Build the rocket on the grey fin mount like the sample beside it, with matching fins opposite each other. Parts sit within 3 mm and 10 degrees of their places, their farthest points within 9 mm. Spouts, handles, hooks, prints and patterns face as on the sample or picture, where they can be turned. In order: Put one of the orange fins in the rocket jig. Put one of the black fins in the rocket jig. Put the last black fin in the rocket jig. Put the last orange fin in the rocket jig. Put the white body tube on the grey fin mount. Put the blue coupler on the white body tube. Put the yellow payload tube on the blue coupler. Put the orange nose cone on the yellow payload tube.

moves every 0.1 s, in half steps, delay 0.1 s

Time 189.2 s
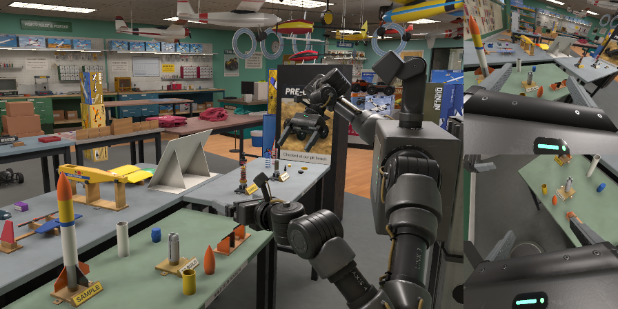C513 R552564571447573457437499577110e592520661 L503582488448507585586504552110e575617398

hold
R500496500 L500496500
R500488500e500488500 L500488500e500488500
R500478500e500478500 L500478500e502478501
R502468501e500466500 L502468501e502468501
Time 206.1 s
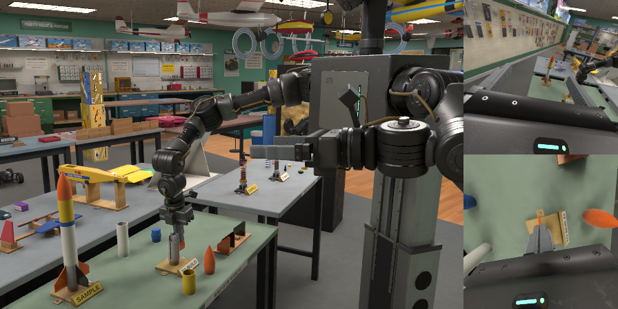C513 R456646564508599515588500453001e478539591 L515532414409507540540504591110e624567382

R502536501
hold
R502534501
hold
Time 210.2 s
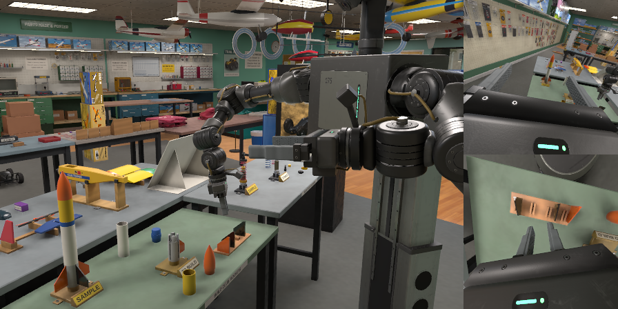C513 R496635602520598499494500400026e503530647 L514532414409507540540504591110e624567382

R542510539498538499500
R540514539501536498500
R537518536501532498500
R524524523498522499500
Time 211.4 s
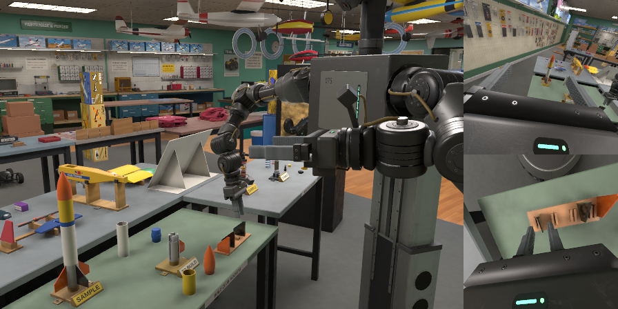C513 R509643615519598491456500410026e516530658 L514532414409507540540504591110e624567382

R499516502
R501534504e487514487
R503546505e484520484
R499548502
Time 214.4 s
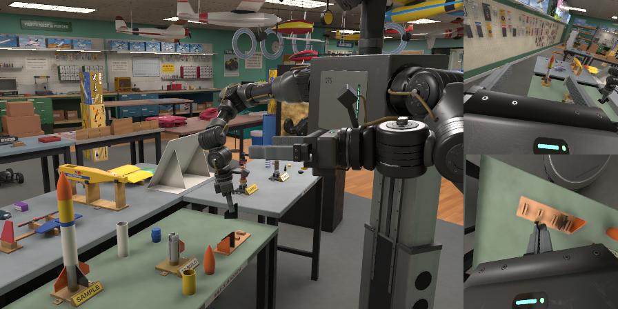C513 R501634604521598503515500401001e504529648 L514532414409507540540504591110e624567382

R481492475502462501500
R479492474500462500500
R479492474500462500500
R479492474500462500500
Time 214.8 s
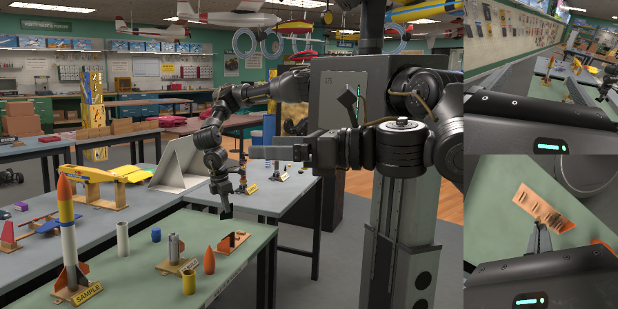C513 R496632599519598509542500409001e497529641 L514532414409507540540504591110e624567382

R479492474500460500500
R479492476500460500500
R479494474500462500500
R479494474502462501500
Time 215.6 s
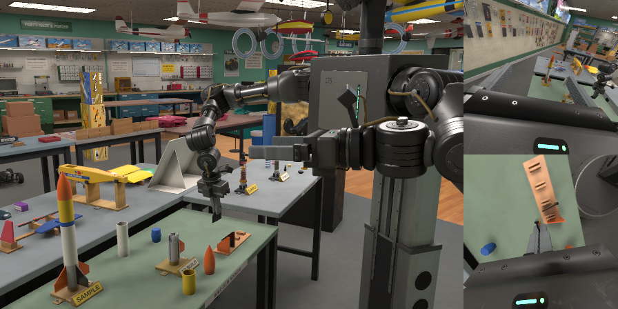C513 R487629587511598518585500448001e486528625 L514532414409507540540504591110e624567382

R479494474500460500500e477480456
R477494473500460500500e478476459
R477492473500462500500
R479492474500462500500
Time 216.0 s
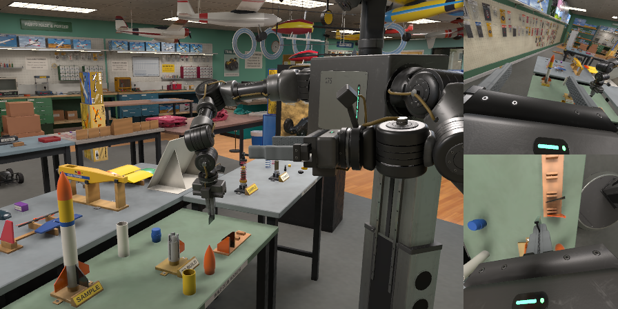C513 R482628582505598521597500475001e482525617 L514532414409507540540504591110e624567382

R477492473500462500500
R477494473500462500500
R478494471500462500500
R480494472500462500500
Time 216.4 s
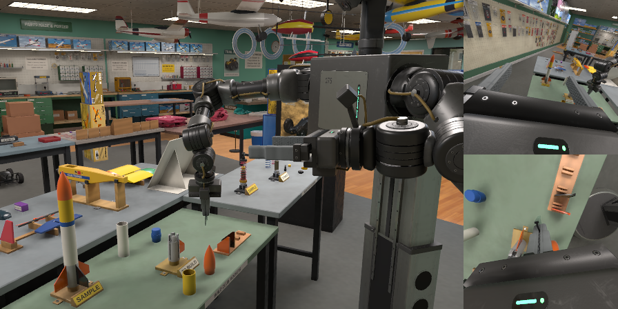C513 R477626576499598521600500504001e479523610 L514532414409507540540504591110e624567382

R478492471499462502500
R477492473499462502500
R478492471500460500500
R480494472500460500500
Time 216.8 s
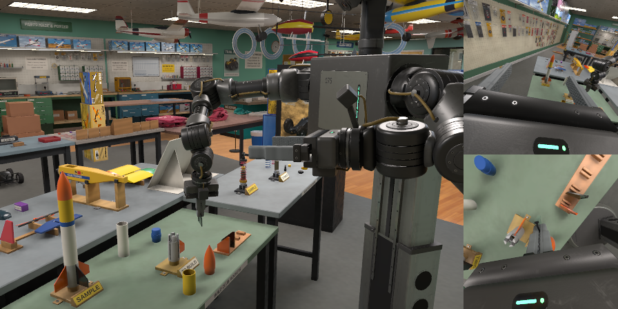C513 R473625570493598520595500532001e477522605 L514532414409507540540504591110e624567382

R480494472500462500500e493486477
R478494471500462500500
R478492471500462500500e498500489
R478494471500462500500e498502493
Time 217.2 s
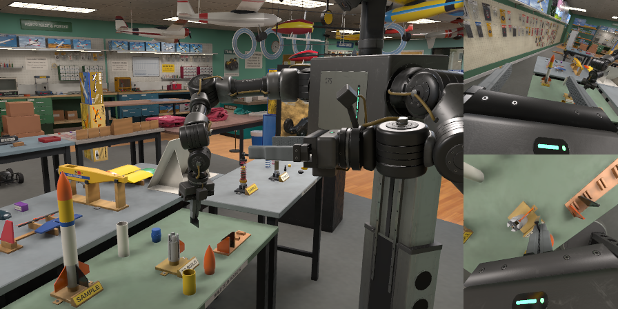C513 R468623563488598518581500558001e476519600 L514532414409507540540504591110e624567382

R479496474500462500500
R478496471499462502500
R479498470499460502500
R480502472500462500500
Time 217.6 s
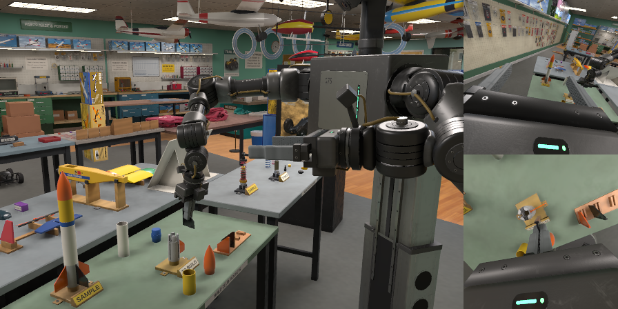C513 R463622557483598513561500579001e476519598 L514532414409507540540504591110e624567382

R483508475500466500500
R487514483500476500500
R493518489500486500500
R495514496
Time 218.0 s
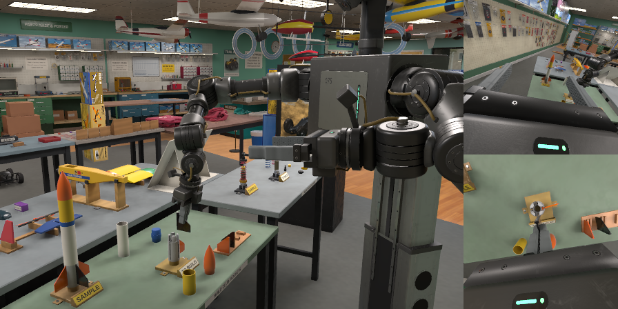C513 R460624552481598509542500591001e475520595 L514532414409507540540504591110e624567382

hold
hold
R502500501
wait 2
R500502500
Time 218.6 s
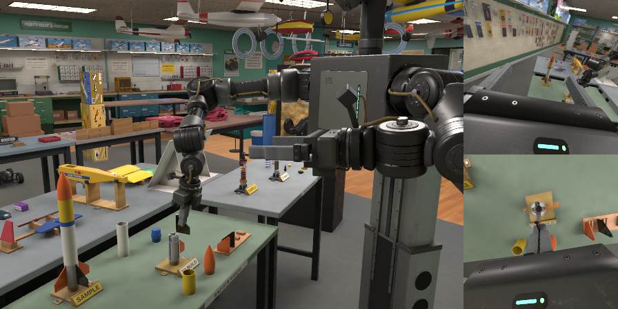C513 R460626552480598509541500591001e475521594 L514532414409507540540504591110e624567382

R500504500
R500504500
hold
R500502500
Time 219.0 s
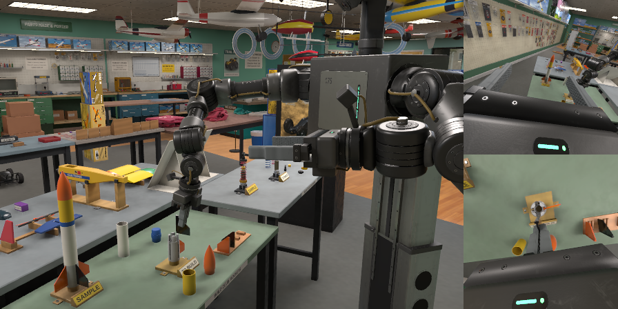C513 R460627552480598509541500591001e475522594 L514532414409507540540504591110e624567382

hold
hold
hold
R501500498500504500500
R499500497498510499500
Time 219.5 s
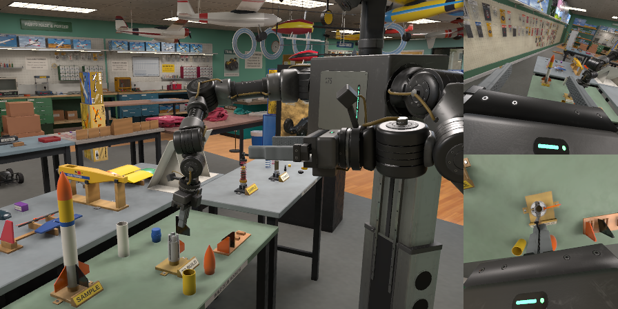C513 R460627552480598509541500591001e475522594 L514532414409507540540504591110e624567382

R497500497498514499500
R497502497500512500500
R501510498
R500520500500502500500
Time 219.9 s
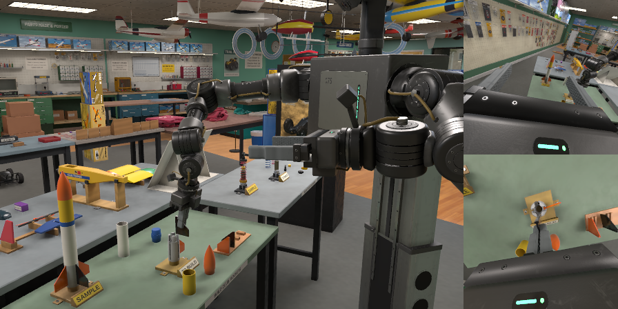C513 R459627551481598510549500587001e475523593 L514532414409507540540504591110e624567382

R500528500
R502530501e501516490
R502522501
R500516500
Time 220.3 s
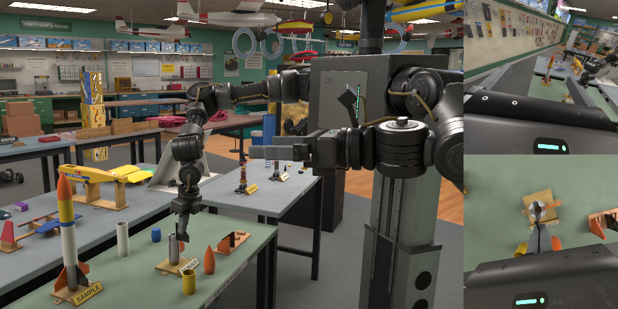C513 R459633551482598510549500587001e476526592 L514532414409507540540504591110e624567382

R497518501
R496526501
R491528495
R489528490
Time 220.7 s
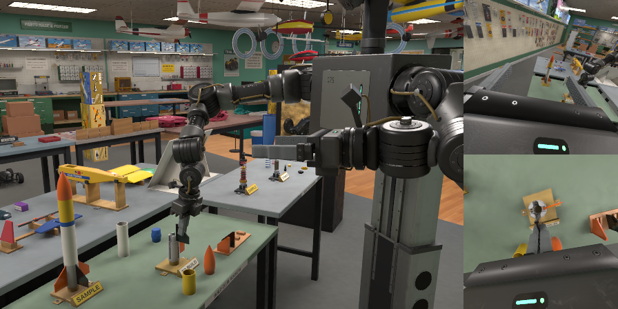C513 R459634551480597511549500587001e476527590 L516531414409506540540504591110e624567382

hold
hold
hold
hold
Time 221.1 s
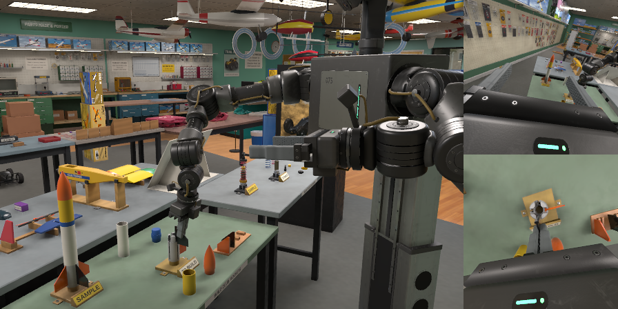C513 R459635550481597512550499587001e476529588 L515532414409507540540504591110e624567382

R500528500
R503542505496496499500
R504554508496492499500
R504556508497490497500
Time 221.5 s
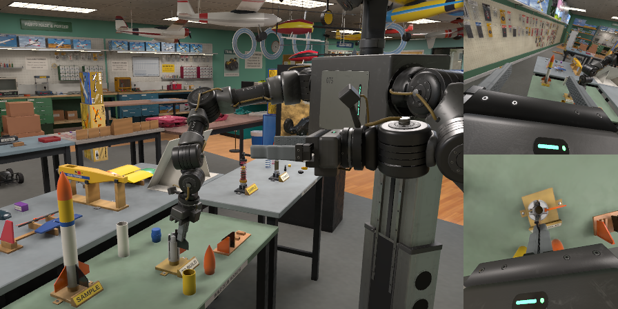C513 R459640551480597511548500588001e476531589 L515532414409507540540504591110e624567382

R506552506497490497500
R504546506499490497500
R504540506
R503534503
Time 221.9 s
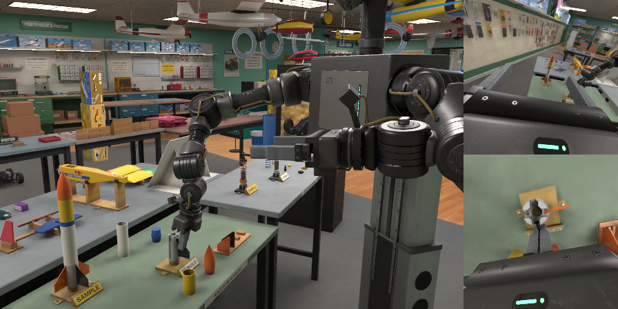C513 R459648551479597509542501591001e477536589 L515532414409507540540504591110e624567382

R503534503
R503534503499500496500
R503534505
hold
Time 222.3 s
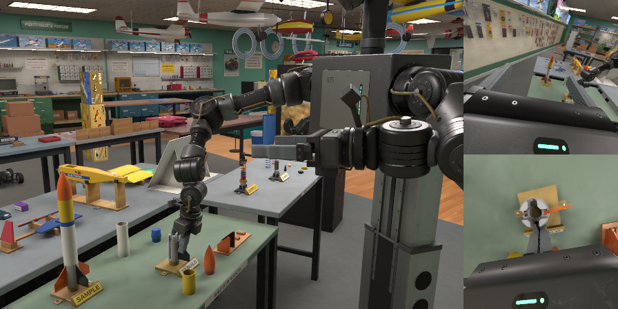C513 R459650551479597509542501591001e478539588 L516531414409506540540504591110e624567382

hold
hold
R503518503497506495500
R501504503499512496500e499496497
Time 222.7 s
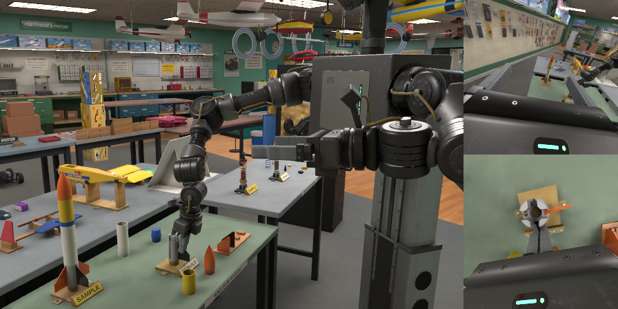C513 R459650551479597509543501590001e478539588 L515532414409507540540504591110e624567382

R502500501
hold
hold
hold
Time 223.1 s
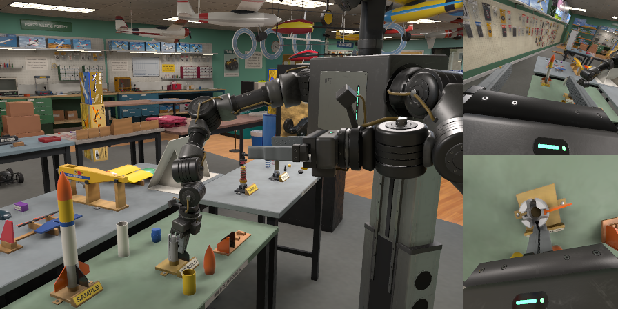C513 R459650551481598510547500588001e478538588 L514532414409507540540504591110e624567382

hold
hold
R500500500500502500525
hold
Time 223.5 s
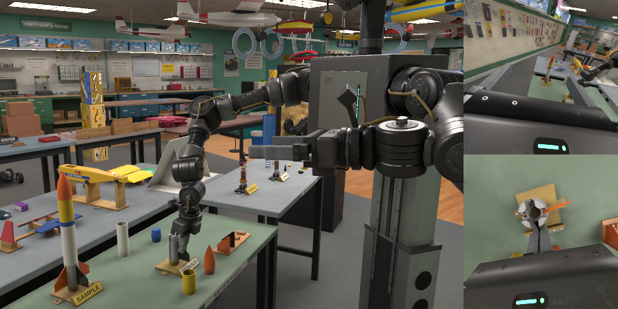C513 R459650551481598510547500588001e478538588 L514532414409507540540504591110e624567382

hold
hold
hold
hold
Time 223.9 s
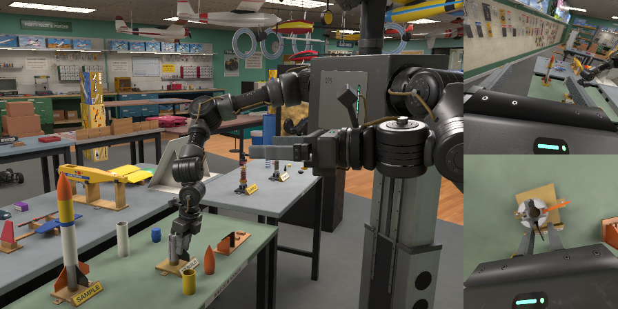C513 R459650551481598510548500588026e478538588 L514532414409507540540504591110e624567382

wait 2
R502482501
R502458501
R501432503
R508420509500498500500
